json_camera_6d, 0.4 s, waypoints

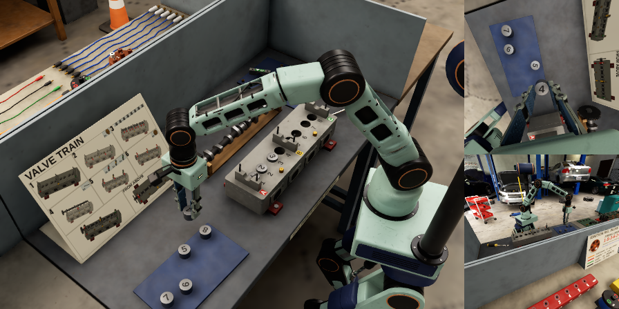R -113 138 1224, 0 70 71, -80 -43 42, 32. Base. Camera 1140, 0 -70 -72
{"arm": {"position": [-0.113, 0.138, 1.224], "rotation": [-0.606, 0.567, -0.558, -0.795, -0.434, 0.424], "gripper": 0.032}, "base": [0.000, 0.000, 0.000]}

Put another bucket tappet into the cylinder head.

{"arm": {"position": [-0.020, 0.018, 1.285], "rotation": [-0.607, 0.572, -0.552, -0.795, -0.431, 0.427], "gripper": 0.024}, "base": [0.000, 0.000, 0.000]}
